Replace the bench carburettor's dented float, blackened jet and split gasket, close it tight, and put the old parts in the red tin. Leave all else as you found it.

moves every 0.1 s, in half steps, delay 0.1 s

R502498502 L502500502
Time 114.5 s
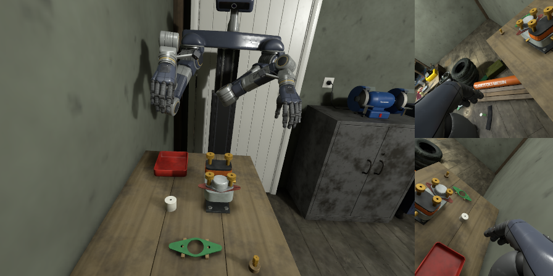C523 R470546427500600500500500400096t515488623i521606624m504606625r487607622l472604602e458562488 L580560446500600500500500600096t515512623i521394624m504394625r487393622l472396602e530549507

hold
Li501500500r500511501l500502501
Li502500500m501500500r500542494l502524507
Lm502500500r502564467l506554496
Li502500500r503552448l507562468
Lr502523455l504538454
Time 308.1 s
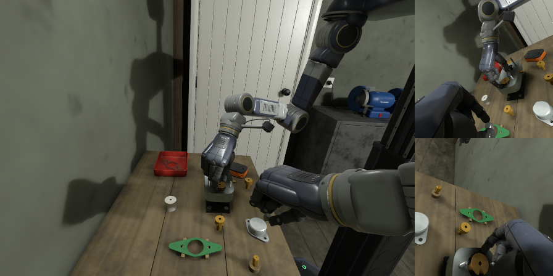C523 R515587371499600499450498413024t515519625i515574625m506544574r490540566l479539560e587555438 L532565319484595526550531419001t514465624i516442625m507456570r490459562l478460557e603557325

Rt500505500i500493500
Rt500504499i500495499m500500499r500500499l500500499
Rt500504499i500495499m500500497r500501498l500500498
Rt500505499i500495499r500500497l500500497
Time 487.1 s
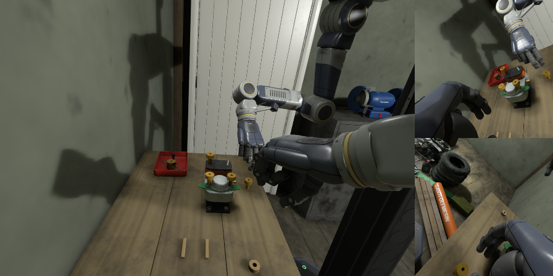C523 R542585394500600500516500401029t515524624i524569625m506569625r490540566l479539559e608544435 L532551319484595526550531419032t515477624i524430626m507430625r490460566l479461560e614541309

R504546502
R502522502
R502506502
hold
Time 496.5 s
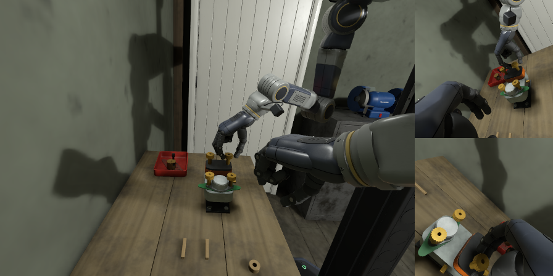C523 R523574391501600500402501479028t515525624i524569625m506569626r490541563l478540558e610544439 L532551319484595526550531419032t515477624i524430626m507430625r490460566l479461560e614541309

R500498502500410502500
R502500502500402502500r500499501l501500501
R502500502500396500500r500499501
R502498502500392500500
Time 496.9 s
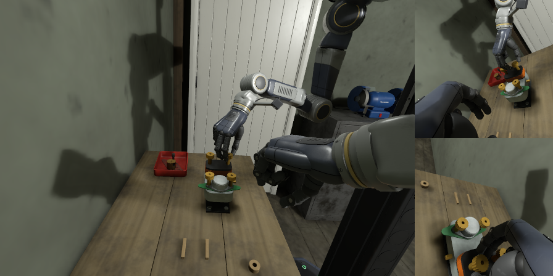C523 R522574391500600501439500421028t515525624i523569625m506569626r490541565l478539559e607544439 L532551319484595526550531419032t515477624i524430626m507430625r490460566l479461560e614541309

R502498504500390498500r500500501
R502500502500390498500e381464546
R502500500500390498500
R504500502500390500500
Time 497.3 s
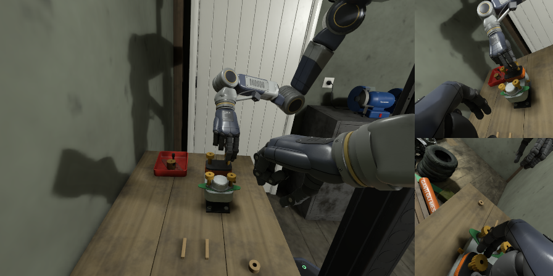C523 R522574391500600500516500401028t515525624i523569625m506569626r490540566l479539559e584540448 L532551319484595526550531419032t515477624i524430626m507430625r490460566l479461560e614541309

R504498500500390500500
R502498500500390500500
R502498500500400500500t500504500i500496500m500494499
R502498500500420498500
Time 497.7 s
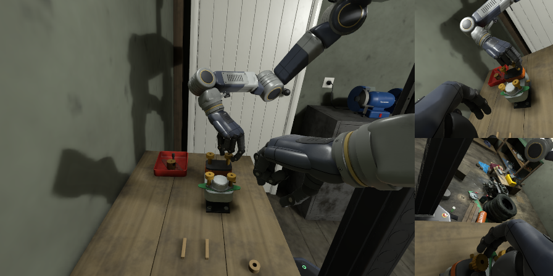C523 R522574391500600500584500445028t515525624i523569625m506569626r490540566l479539559e561527447 L532551319484595526550531419032t515477624i524430626m507430625r490460566l479461560e615541309

R502498502500446500500t500504500m500494499
R502498502500472500500t500504500i500496500m500499500
R502500504500498500500t500499500i500496500m500501500
R502500504500528500500t500502500i500499500m500499500
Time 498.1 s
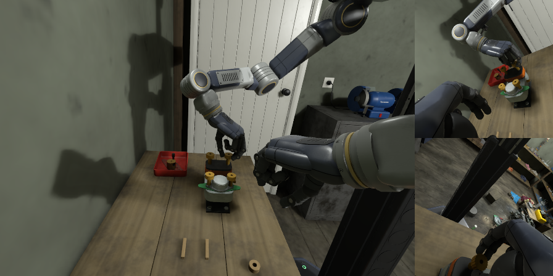C523 R522574391500600500597500476020t515529624i524565625m506564625r490540566l479539559e553521441 L532551319484595526550531419032t515477624i524430626m507430625r490460566l479461560e615541310

R502500504500558500500t501508498i500498499m500495498r500500498l500500499
R502500504500584502500t501511497i499497499r500500497l500500497e555542540
R504500502500602502500t501508498i499498499l501500497
R504498502498608500500t501508498i499497499r500500497
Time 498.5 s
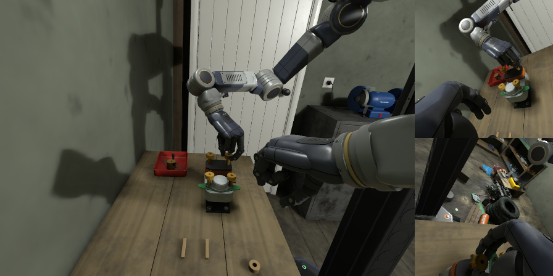C523 R522574391500600501574501433018t515530624i524564625m507564625r490540564l478539558e560527447 L532551319484595526550531419032t515477624i524430626m507430625r490460566l479461560e615541310

R504498502498610500500t502510497i499496499m499495498r500500497l501501498
R504498502500610500500t502512497i500495499m499494498l500500498
R504498500500608500500t503513496m499493497r500500497l500500498
R504498500500608500500t503515495i499493498m500492497l500500498
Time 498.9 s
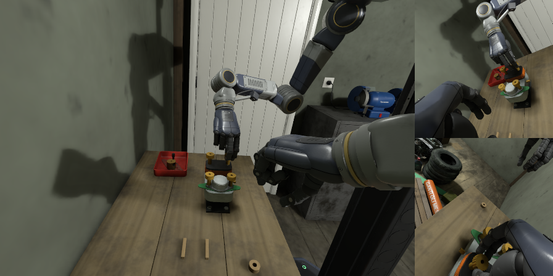C523 R522574392500600500501500400018t514531624i524564625m506564625r490540561l479540555e583539449 L532551319484595526550531419032t515477624i524430626m507430625r490460566l479461560e615541310

R504498500500608500500i499494498r500501497l500501498
R504498500502608502500t503515495i499492498m500491497l500501498
R504498500502606502500r500501498l500501498
R502498498500598502500
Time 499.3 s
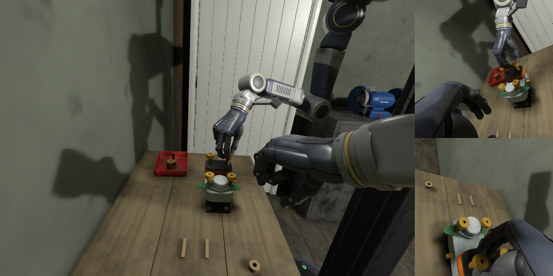C523 R523574392501600500427501431017t515531624i524564625m506563625r490541558l478541552e606544439 L532551319484595526550531419032t515477624i524430626m507430625r490460566l479461560e614541309

R502498498500590500500
R504498498502586500500r500501499l500501499
R504500498502586500500
R502500498502588500500
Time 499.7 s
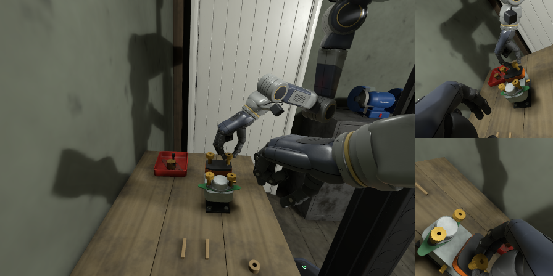C523 R523574391501600500400501493017t515531624i524563625m506563625r490542557l478542551e611544438 L532551319484595526550531419032t515477624i524430626m507430625r490460566l479461560e614541309

R502500498502594500500e390490509
R502498498502588502500t501511497i499495498m500494498r500501499
R502498498502556502500t500503499i500499499m500498499r500501500
R502498498502522500500t500499500i500501500m500501500r500499500
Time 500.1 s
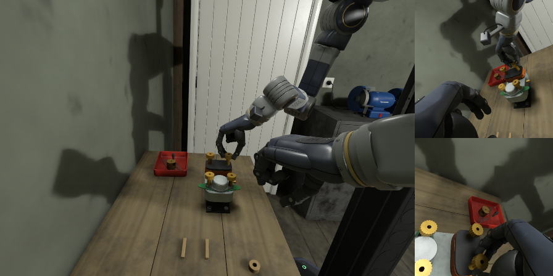C523 R523574391499600500416500554017t514530624i524563625m506563625r490543556l478542551e592543439 L532551319484595526550531419032t515477624i524430626m507430625r490460566l479461560e614541309

R502498500t501498500i500503501m500502500r500499500
Rt501497500i500504501m500503500
Ri500504500m500503500
hold
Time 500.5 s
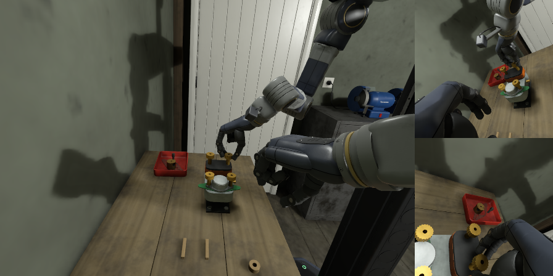C523 R523574391499600500419500558023t515527624i524567626m506566625r490542556l478542551e589542438 L532551319484595526550531419032t515477624i524430626m507430625r490460566l479461560e615541310

R502498502500490500500m500502500r500499502l500499502
R502500502500454498500t500499500r500499506l500499503
R504502504500418498500m500501500r500499505l501498506
R504498504500408500500l501499504
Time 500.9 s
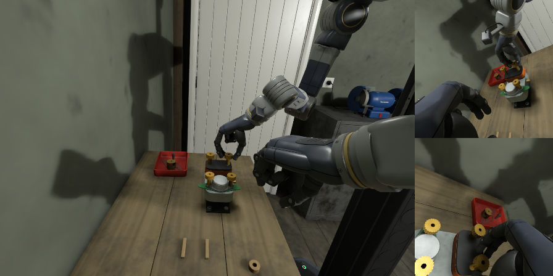C523 R522574391501600500407501537027t515526624i524568625m506568625r490541560l478541553e593543440 L532551319484595526550531419032t515477624i524430626m507430625r490460566l479461560e614541309

R504496502500410502500t501499501r500500502l500500503
R502498502500412502500i499500500r500500502l500500502
R498500504500412502500
R498498504500412502500r500500502
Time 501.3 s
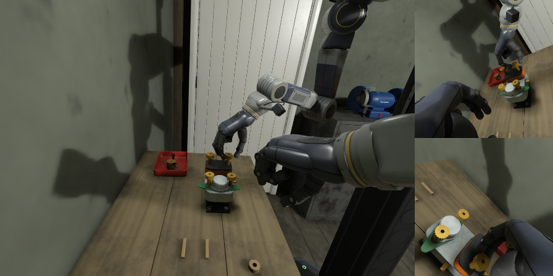C523 R523574391501600500404501471028t515525625i524569625m506568625r490540563l478540557e611544438 L532551319484595526550531419032t515477624i524430626m507430625r490460566l479461560e614541309

R500500502500404500500r500500502l500500501
R502500502500396500500
R502498502498390500500r500500502e410492548
R502498502498388500500l501499501
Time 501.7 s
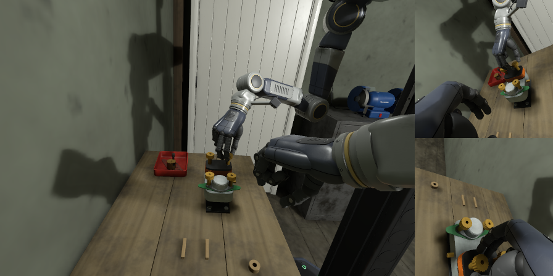C523 R522574391500600501448500414028t515525625i523569625m506568625r490540565l478540558e604544440 L532551319484595526550531419032t515477624i524430626m507430625r490460566l479461560e614541309

R502500504500390500500
R504500502502390498500
R504500500502390498500
R502498500500390500500
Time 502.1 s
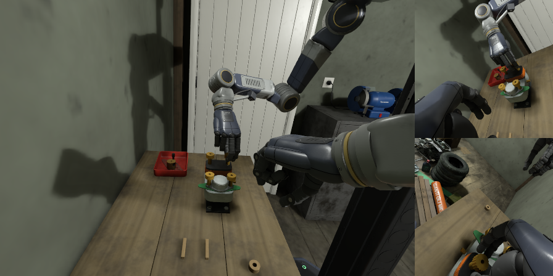C523 R522574392500600501529501404028t515525625i523569625m506568625r491540566l479539559e580538450 L532551319484595526550531419032t515477624i524430626m507430625r490460566l479461560e614541309

R502498500500390500500
R502498500500394500500t500504500i500497500m500496500
R502498500500412500500t500506500i500496500m500495500
R502498500500434500500t500506500i500496500m500495500
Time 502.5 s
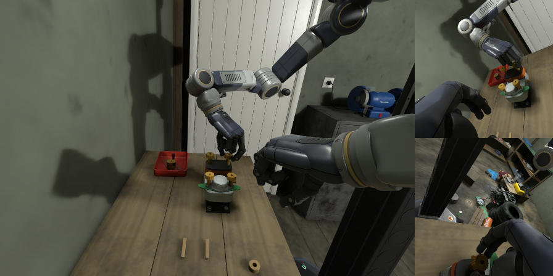C523 R522574391500600500589500454025t515527625i523567625m506567625r491540566l479539559e558525447 L532551319484595526550531419032t515477624i524430626m507430625r490460566l479461560e615541309

R502500502500462500500t500505500i500496500m500495500
Rt499502499i501500500m500499499
R502500504500516500500t500508497i500497499m500497498r500500499
R502500504500544500500t501515495i499494498m500495497r500500497l500500498e520516524
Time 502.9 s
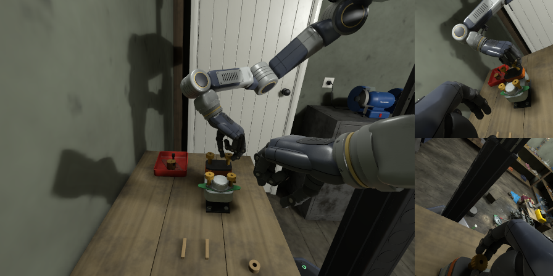C523 R522574391500600500597500475020t515529625i524565626m506564625r491540566l479539559e553520442 L532551319484595526550531419032t515477624i524430626m507430625r490460566l479461560e615541310

R502500504500574500500t502519494i498492497m500492497
R504498504500598500500r500500497l501500497
R506498502498608500500t504517495r499500497
R506498502498610500500l501501497
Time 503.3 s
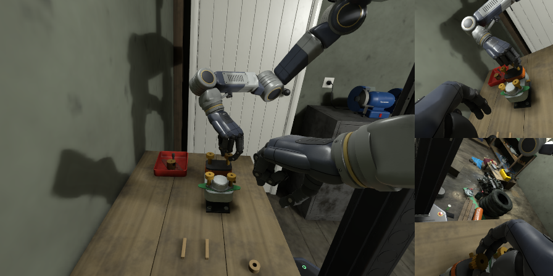C523 R522574391500600500566500425017t514531624i523564625m506563625r491540563l479539557e562528449 L532551319484595526550531419032t515477624i524430626m507430625r490460566l479461560e615541310

R506498502500610500500i499493498r500500497
R506498500500610500500
R504498500500610500500t505517495r500501497l500500498
R504498500500610500500
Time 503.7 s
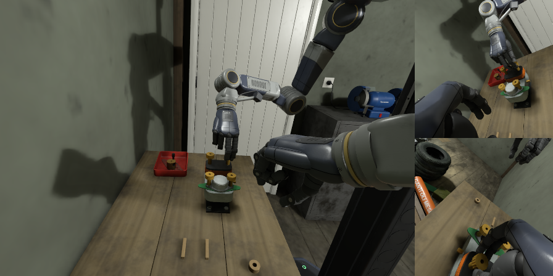C523 R522574392501600500489500401017t514531624i523564625m506563625r490540560l479540554e586540449 L532551319484595526550531419032t515477624i524430626m507430625r490460566l479461560e615541310

R506498500500610502500
R506498498500608502500i499492498r500501498l500501498
R504498498500600502500
R504498498500592500500
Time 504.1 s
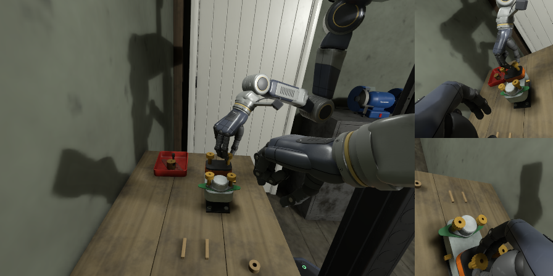C523 R522574392501600500420500440017t515531624i524565625m506563625r490541557l479540552e609544439 L532551319484595526550531419032t515477624i524430626m507430625r490460566l479461560e614541309

R504498496500588500500r499501499l500501499
R504498496502588500500
R504498496502588500500
R502500496500592502500e399492516
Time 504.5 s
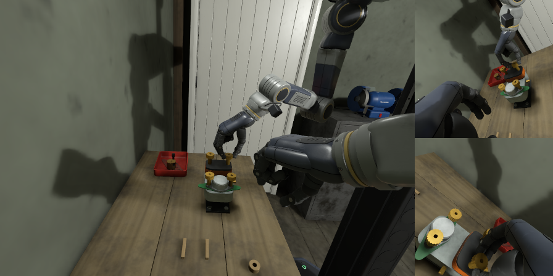C523 R523574392501600500400501503017t515531624i524565625m506563625r490542556l478542551e609544439 L532551319484595526550531419032t515477624i524430626m507430625r490460566l479461560e614541309

R500500496500594502500t504515496i499492498r500501500
R500498498502570502500t502507498i499497499m500497499
R500496498502534500500t501500500i500501500m500501500r500499500
Rt500499500i500502500m500502500r500499500
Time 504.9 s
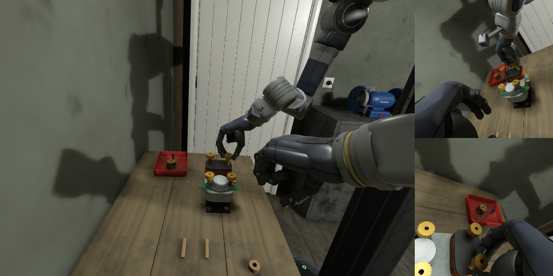C523 R523574391500600500417500556018t515530624i524565625m506563625r490543556l478542551e590542440 L532551319484595526550531419032t515477624i524430626m507430625r490460566l479461560e614541309

R500498500500502500500t501498500i500503500m500503500
Rt501497500i500504500m500503500
Ri500502500
R502500500500498500500t500498500m500502500l500500501
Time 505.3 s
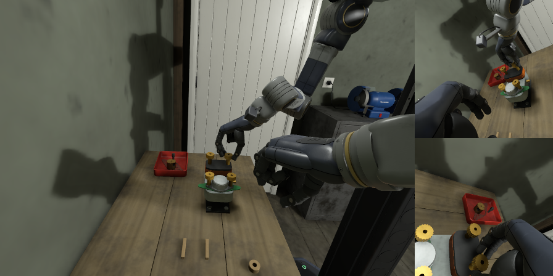C523 R522574391500600500419500558025t515527624i524569625m506567625r490542556l478542551e588542439 L532551319484595526550531419032t515477624i524430626m507430625r490460566l479461560e614541309

R502500502500470500500t500498500r500498503l500499501
R504500504500430500500m500501500r500499506l501498505
R506498503500408500500r500499505l500499503
R504496502500408500500l501499506
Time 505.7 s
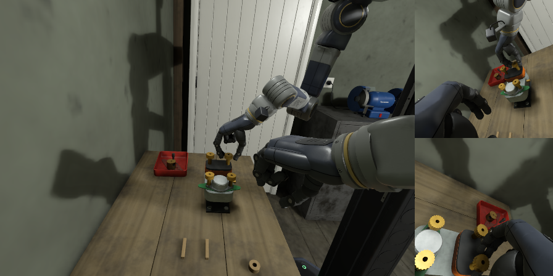C523 R523575391501600500404501528028t515525624i524569625m506568625r490540560l478540554e596543441 L532551319484595526550531419032t515477624i524430626m507430625r490460566l479461560e614541309

R502498502500412502500r500500502
R498498502500412502500r500500502l501499504
R498498502500412502500r500500502l500500502
R500500504500408502500r500500502
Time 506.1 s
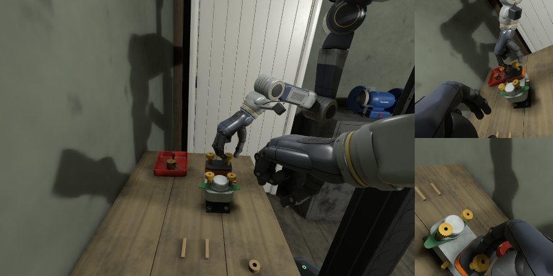C523 R523574391501600500408501462028t515525624i524569625m506568625r490540563l479539559e611544438 L532551319484595526550531419032t515477624i524430626m507430625r490460566l479461560e614541309

R500500504500398502500r500500502l500500501
R502500502498392500500r500500502
R502498502498390500500e394482559
R502498502500390500500
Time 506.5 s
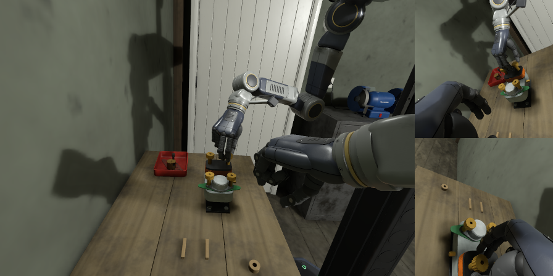C523 R522574391500600500460500408028t515525624i524569625m506568625r490540566l478539560e601544442 L532551319484595526550531419032t515477624i524430626m507430625r490460566l479461560e614541309

R502500504502390498500
R504500500502388498500
R504500500500390500500
R502498500500390500500
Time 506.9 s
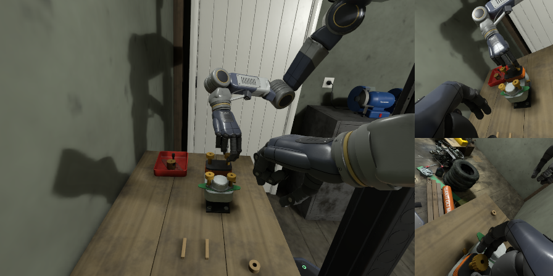C523 R522574391500600501541501409028t515525624i524569625m506568625r490540566l478539560e576535452 L532551319484595526550531419032t515477624i524430626m507430625r490460566l479461560e614541309

R502498500500390500500
R502498500500404498500t500505500i500496500m500495500
R502498500500426498500
R502498502500452500500t500505500i500496500m500495500
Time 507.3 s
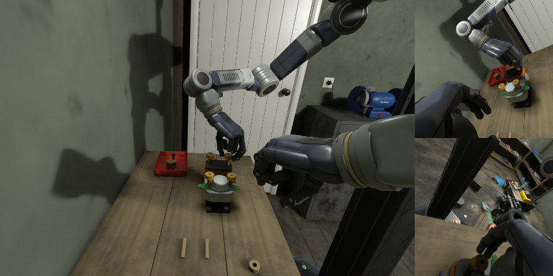C523 R522574391500600500592500461024t515527625i524567625m506566625r490540566l478539560e556523446 L532551319484595526550531419032t515477624i524430626m507430625r490460566l479461560e615541310

R504500502500476502500t500505500i500496500m500496500
R502500502500504500500t500501500i500501500m500499500
R502500502500532500500t500508498i499498500m500497499r500500499l501500499
R502500504500562500500t501514495i499495498m500494497r500500497l501500497
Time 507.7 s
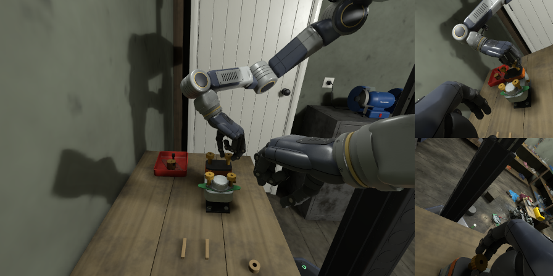C523 R522574391500600500596500471020t515529625i524565625m506564626r490540566l478539560e552520443 L532551319484595526550531419032t515477624i524430626m507430625r490460566l479461560e615541310

R502500504500590502500t502518494i499492497m500492496e562546547
R504500504500606502500t503516495r500500497
R504498502498610500500t503517495i499492498m499491497r500500497l501500497
R504498502498608500500
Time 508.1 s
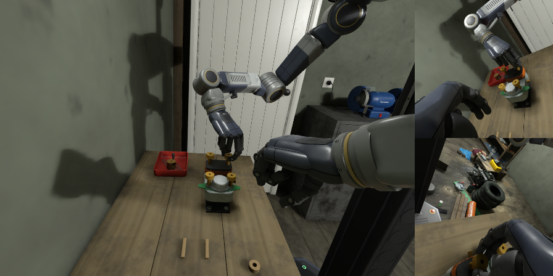C523 R522574391500600501555501417017t514531624i524564625m507563625r490540563l479539557e565529451 L532551319484595526550531419032t515477624i524430626m507430625r490460566l479461560e615541310

R506498502500608500500r500500497
R504498500500610500500r500501497l500500498
R504500500500610500500
R504498500500610502500r500501497l500500498
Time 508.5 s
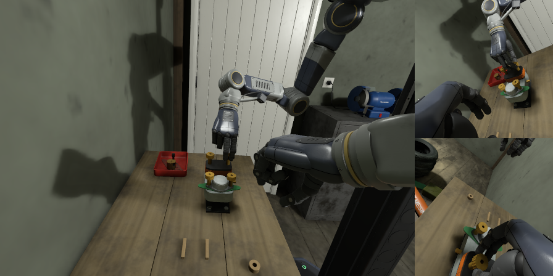C523 R522574392501600500477500403017t514531624i524564625m506562625r490540559l479539554e590541449 L532551319484595526550531419032t515477624i524430626m507430625r490460566l479461560e615541310

R504498500502610502500
R504498500502604502500
R504498500500594502500r499501499l500501499
R504498498500588500500
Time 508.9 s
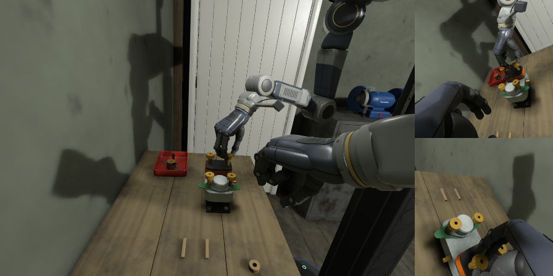C523 R523574392501600500414501449017t515531624i524564625m506563625r490541557l479539552e610544438 L532551319484595526550531419032t515477624i524430626m507430625r490460566l479461560e614541309

R504500498500586500500
R504500498502586500500i498492498r500502499l500501499
R502500498502590500500
R502500498502596500500
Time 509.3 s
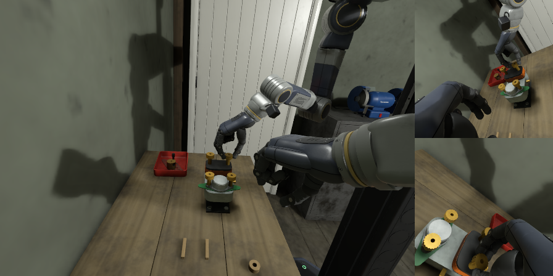C523 R523574391501600499401501512017t515531624i524564625m506563625r490543556l478541551e607544440 L532551319484595526550531419032t515477624i524430626m507430625r490460566l479461560e614541309

R502498498502584502500t502510498i500495499m500495498
R500498498502548502500t500502500i500499500m500499500r500499500
R502498500502516500500t500499500i500502500m500501500
R502498500t501498500i500503500m500503500
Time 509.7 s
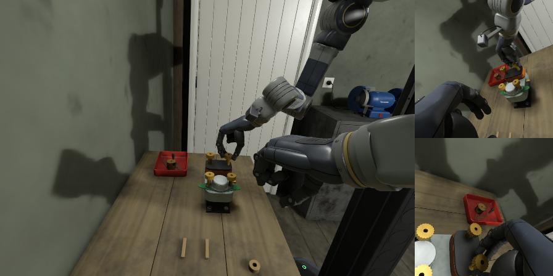C523 R523574391499600500418500558019t514530625i524564625m505563626r490543556l478541551e589542439 L532551319484595526550531419032t515477624i524430626m507430625r490460566l479461560e614541309

Rt501497500i500504500m500504500
Rt501497500i500504500m500504500
R502500502500500500500t500497500i500502500m500503500r500499502l500499501
Rr500499504l500499503
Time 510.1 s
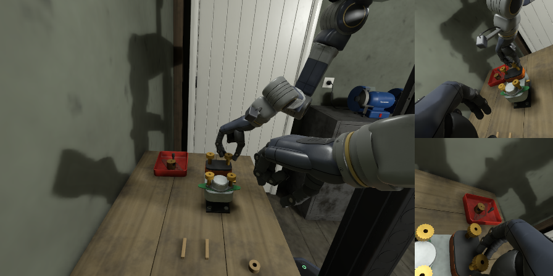C523 R522574391500600500418500558026t515527625i524569625m506568626r490542556l478541551e588542439 L532551319484595526550531419032t515477624i524430626m507430625r490460566l479461560e614541309

R502500502500484500500t500499500l501498506
R502500502500446498500m501500500r500499506
R504500504500416498500r500499505
R504498504500408502500r500499505l500501503
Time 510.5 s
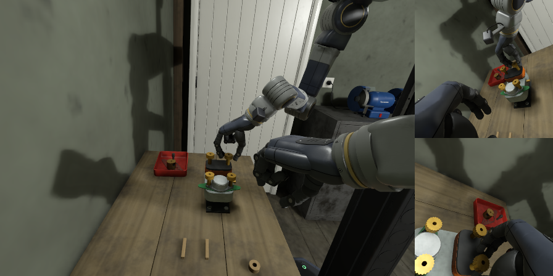C523 R522575391501600500406501534028t514525625i524569625m506569626r490541562l479539556e593543440 L532551319484595526550531419032t515477624i524430626m507430625r490460566l479461560e614541309

R502496502500410502500r500500502l500500502
R500496502500412502500r500500502
R500498502498412502500l500500501
R500500504498410502500
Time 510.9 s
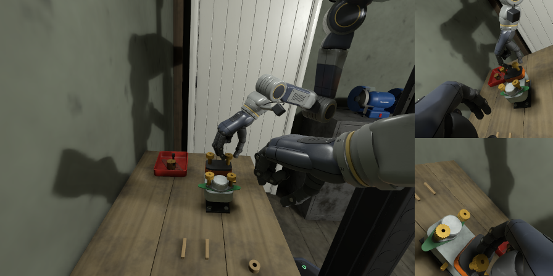C523 R523574391501600500405501468028t514525625i524569625m507569626r490540565l478539559e611544438 L532551319484595526550531419032t515477624i524430626m507430625r490460566l479461560e614541309

R500500504500402502500
R502500502500394500500
R502498502500390500500
R502498502500390500500
